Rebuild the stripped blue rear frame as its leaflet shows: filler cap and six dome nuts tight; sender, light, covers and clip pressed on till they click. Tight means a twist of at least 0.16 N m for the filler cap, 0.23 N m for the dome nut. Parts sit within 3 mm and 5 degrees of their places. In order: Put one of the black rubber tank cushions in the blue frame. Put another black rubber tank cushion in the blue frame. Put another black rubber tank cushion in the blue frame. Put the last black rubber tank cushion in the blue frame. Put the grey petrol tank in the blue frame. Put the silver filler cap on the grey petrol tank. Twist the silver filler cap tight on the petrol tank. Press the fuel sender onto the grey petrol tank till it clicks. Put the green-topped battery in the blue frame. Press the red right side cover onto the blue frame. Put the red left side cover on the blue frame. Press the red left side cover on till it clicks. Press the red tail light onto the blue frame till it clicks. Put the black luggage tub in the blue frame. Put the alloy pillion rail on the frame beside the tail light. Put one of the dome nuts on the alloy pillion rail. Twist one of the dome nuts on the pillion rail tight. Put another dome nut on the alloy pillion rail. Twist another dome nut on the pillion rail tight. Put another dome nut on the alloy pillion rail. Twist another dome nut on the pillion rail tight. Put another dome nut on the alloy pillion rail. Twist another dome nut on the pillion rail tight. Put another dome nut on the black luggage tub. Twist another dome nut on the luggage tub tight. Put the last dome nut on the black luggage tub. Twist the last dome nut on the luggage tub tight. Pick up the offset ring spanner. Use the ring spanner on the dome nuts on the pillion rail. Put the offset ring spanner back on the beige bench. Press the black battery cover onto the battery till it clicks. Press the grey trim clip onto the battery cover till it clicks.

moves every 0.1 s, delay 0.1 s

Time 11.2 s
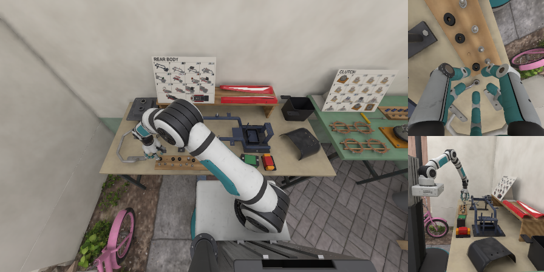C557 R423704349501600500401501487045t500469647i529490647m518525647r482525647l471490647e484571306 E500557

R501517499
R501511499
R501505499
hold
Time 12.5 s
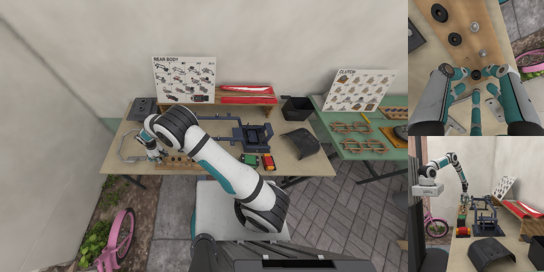C557 R424714349500600500401500487045t500469647i529490647m518525647r482525647l471490647e482577308 E500557

hold
R500505498t500504500i497501500m498497500r502497500l503501500
R500511498t500505500i495502500m497496500r503496500l505502500
R501514498t500505500m497496500r503496500
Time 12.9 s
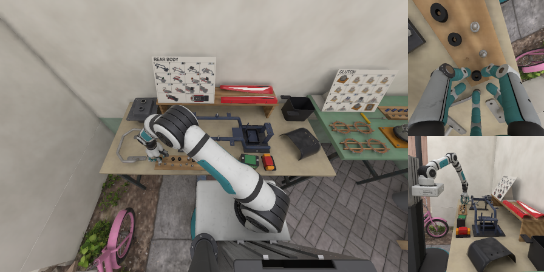C557 R424715349500600500401500487042t500472647i528491647m517524647r483524647l472491647e481577309 E500557

R501512499t500505500i495502500m497496500r503496500l505502500
R501510499t500505500i495502500m497496500r503496500l505502500
R500506500t500505500i495502500m497496500r503496500l505502500
R501503499t500505500i495502500m497496500r503496500l505502500
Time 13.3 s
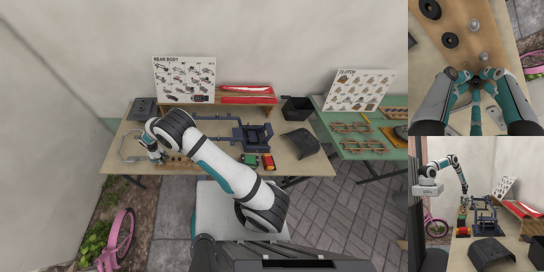C557 R424721349500600500401500487028t500479647i521493647m513518647r487518647l479493647e480582310 E500557

Rt500505500i495502500m497496500r503496500l505502500
Rt500505500i495502500m497496500r503496500l505502500
Ri495502500m497495500r503495500l505502500
Rt500502499i498500499m499498499r501499499l502500499
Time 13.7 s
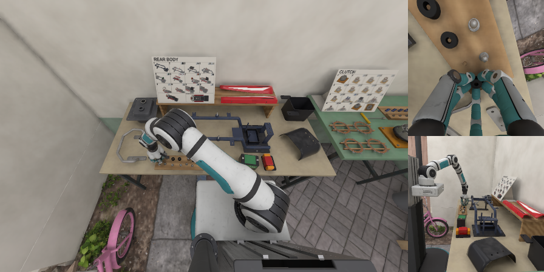C557 R424721349500600500401500487021t500483648i517495647m511516647r489515647l483495647e480582310 E500557

Rt500505497i494502496m496494496r503495496l506502496
R501499499t500508496i489503494m494491494r506492494l511503494
Rt500510494i487504492m492489492r508489493l513504492
Rt500510495i487504493m492489493r507490494l512504493
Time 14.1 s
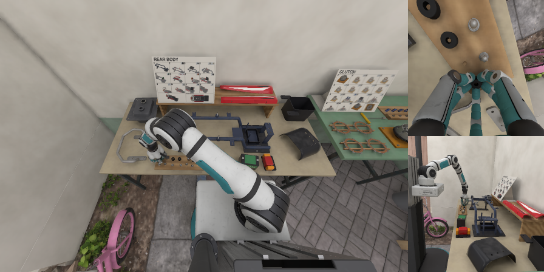C557 R424721348500600500401500487018t500484647i516495647m510515647r490514646l484495646e480582310 E500557

hold
Rt500508496i489503495m494491495r506492495l510504495
Rt500503498i495501498m497496498r503497498l504502498
Rt500499500i500500499m500500499r499500500l499500500
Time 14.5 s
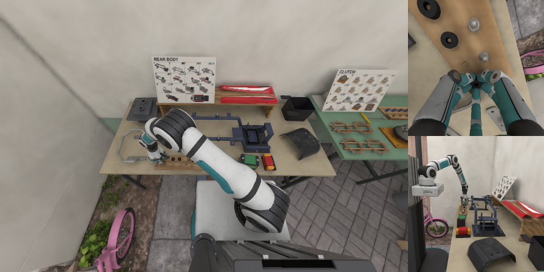C557 R424721348500600500401500487019t500484647i516495647m510515647r490514646l484495646e480582310 E500557

Ri500500499m500501500
Ri501500500r500501500
Rt500499500i501500500m501501500r500501500l500500499
Rt500498500i502499500m502501500r499502500l498499500
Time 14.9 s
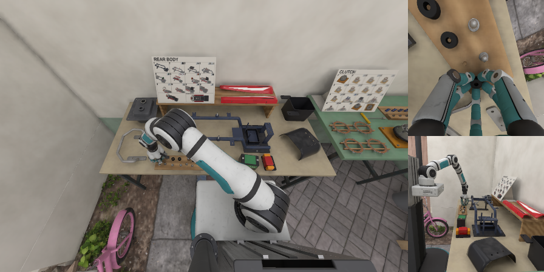C557 R424721348500600500401500487022t500482647i518495647m511517647r489515647l483494647e480582310 E500557

Rt500493499i505498499m504504499r497505499l494498499
Ri505498500m503504500r496505500l494498500
Rt500496500m502503500r497503500
hold
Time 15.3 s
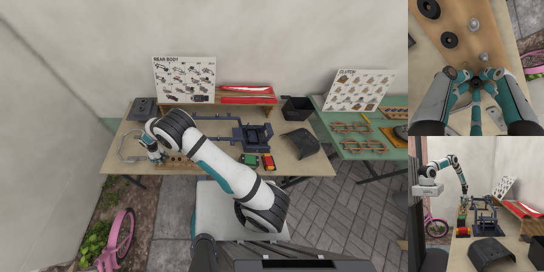C557 R424721348500600500401500487033t500476646i522493646m514520646r486520646l478492646e480582310 E500557

hold
R501494499t500497500i503499500m502502500r498503500l497499500
R501489499t500494500i506498500m503504500r497505500l494498500
R501483499m503504500
R501481500
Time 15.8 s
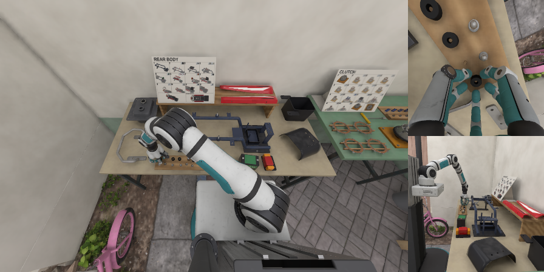C557 R424719348500600500401500487039t500472647i526492647m516522647r484522646l474491646e480580309 E500557

R501486500
hold
hold
hold
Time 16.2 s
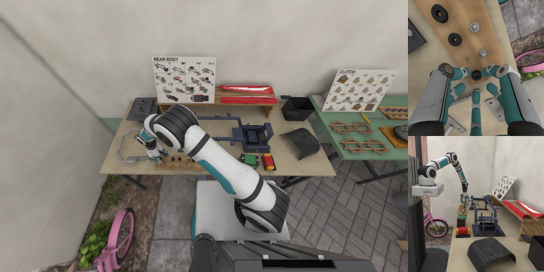C557 R424714349500600500401500487045t500469647i529491647m518525647r482525646l471490646e482577308 E500557

R499505499t500504500i497501500m498497500r502498500l503501500
R498511499t500505500i495501500m497496500r502496500l504502500
R499513499t500505500i495501500m497496500r502496500l504502500
R500512499t500505500i495501500m497496500r503496500l504502500
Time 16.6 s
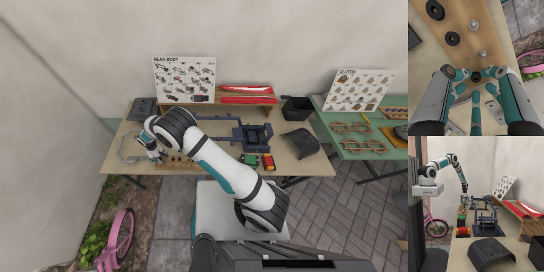C557 R423718349500600500401500487037t500474647i525492647m516522647r484522646l474492646e480580309 E500557

R501510499t500505500i495502500m497496500r503496500l504501500
R501507499t500505500i495502500m497496500r503496500l504501500
Rt500505500i495502500m497496500r503496500l505501500
Rt500505500i495502500m497496500r503496500l505501500
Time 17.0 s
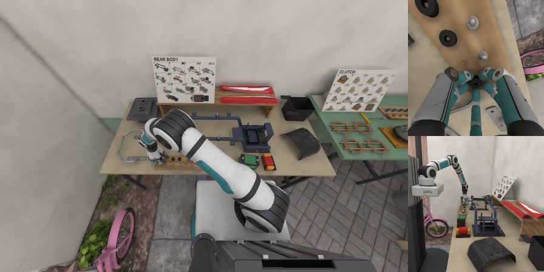C557 R423721348500600500401500487027t500479647i520493647m513518647r487518647l478493647e479582310 E500557

Rt500500499i495502500m497496500r503496500l505502500
Ri494502500m497495500r503496500l505502500
Rt500499500i499500500m499499500r503496500l505502500
Ri500500499r503496499l500500499
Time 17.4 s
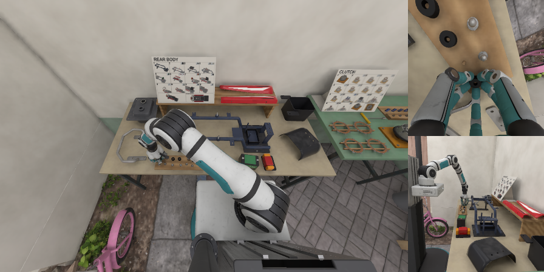C557 R423721348500600500401500487021t500479646i517494648m510514648r490514647l482494648e479582310 E500557

R501499500t500503499i494502497m496495497r503496497l505502497
R502486500t500506497i488504495m493491495r505493495l509504495
R503470502t500509495i485505492m491488492r507490492l514505492
R504453505t500508496m492489493l513505493
R506444508r507491494l513505493
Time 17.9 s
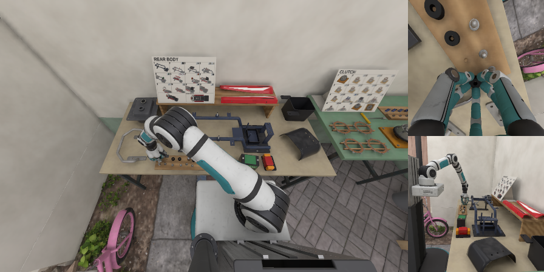C557 R424715349500600500401500487018t500481646i516494647m509513647r491512646l483494647e482578309 E500557

R508439510m493490493
R510438512
R510438513
R511440514
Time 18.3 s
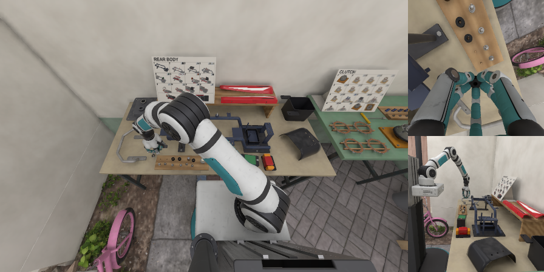C557 R426691353500600500401500487017t500481646i516495647m509513647r491512646l483494647e490563306 E500557

R515449519500499499500
R520460527
R526474536
R531485544
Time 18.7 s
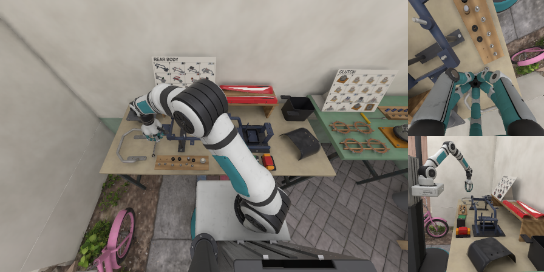C557 R432669362500600500401500486017t500481646i516495647m509513646r491512646l483494647e499554305 E500557

R535495549500499500500
R536498551
R536499551
R537499551
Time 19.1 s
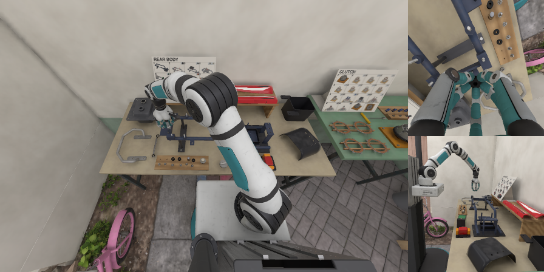C557 R446665382500600500401500485017t500481646i516495647m509513646r491512646l483494647e505556313 E500557

R537499551500499500500
R536499550
R531501543
R525504534
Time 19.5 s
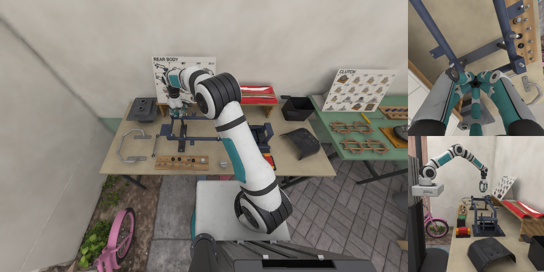C557 R462666404500600499401500484017t500481646i516495647m509513646r491512646l483494647e510563324 E500557

R517506522
R510508512i485504492r507492494
R505508504
R502507501
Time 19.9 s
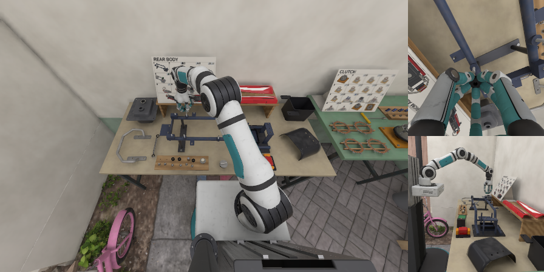C557 R469668415500600499401500484017t500481646i516495647m509513646r491512646l483494647e513570330 E500557

hold
hold
hold
R501499498
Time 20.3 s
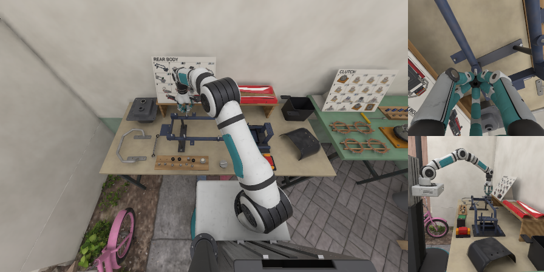C557 R470671416500600499401500484017t500481646i516495647m509513646r491512646l483494647e513571331 E500557

hold
hold
hold
R500503499
R500508499
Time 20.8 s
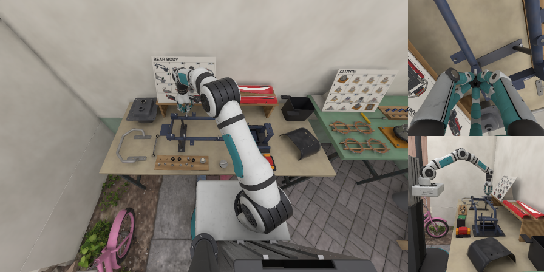C557 R470671416500600500401500484017t500481646i516495647m509513646r491512646l483494647e512571331 E500557

R501510499
R501508499
R501504498
hold
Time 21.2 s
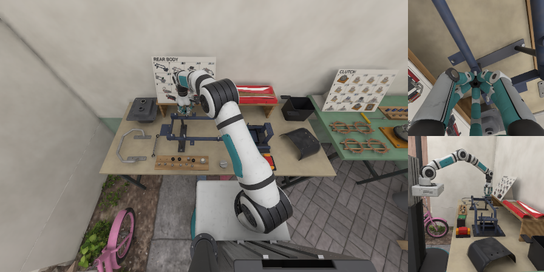C557 R469675415500600499401500484017t500481646i516495647m509513646r491512646l483494647e512572331 E500557

hold
hold
Rt499507497i485504491r506492495l513506493
R502501500
R502504500
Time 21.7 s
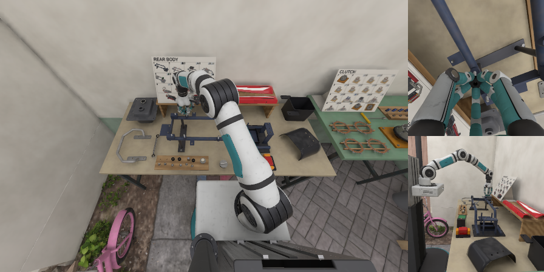C557 R469675415500600499401500484017t500481646i516494647m509513646r491512646l483494647e512572331 E500557

R501505499
R501504499
R501503499
R501502499
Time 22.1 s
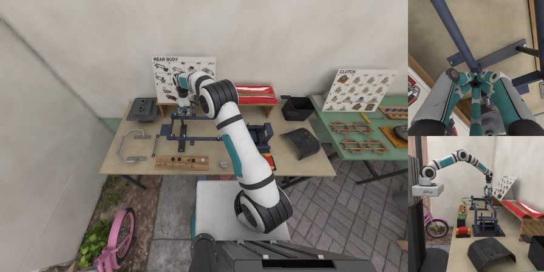C557 R470677416500600500401500484017t500481646i516495647m509513646r491512646l483494647e512574332 E500557

hold
hold
hold
R501504499
R501510499
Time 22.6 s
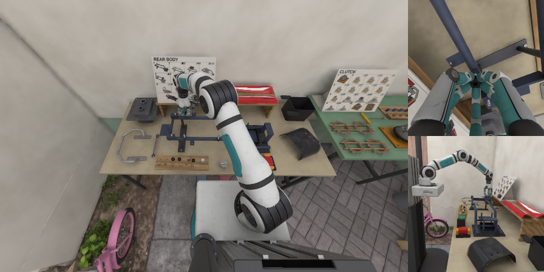C557 R469678416500600500401500484017t500481646i516495647m509513646r491512646l483494647e512574332 E500557

R501512499
R501509499
R502507499
R502504498t499507497m493491494l514504493
